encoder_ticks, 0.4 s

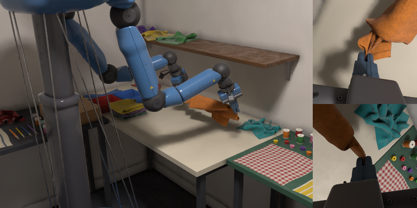R joints 27 9 103 7 -87 -78, 532 -415 154, 42 -8 -90, 71 -59 38, 3. L joints -31 24 81 -8 -81 -43, 596 -60 153, 41 -9 -91, -88 -30 -37, 3. Torso joints 722. Base. Camera -813 -1255 766, 66 67 -34, 70 -72 -5
2354,2151,3216,2125,1054,1158,3,1694,2317,2975,1956,1122,1558,3,722,0,0,2048

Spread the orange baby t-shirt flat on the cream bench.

2342,2184,3125,2125,1133,1159,0,1706,2357,2865,1948,1212,1561,0,722,0,0,2048
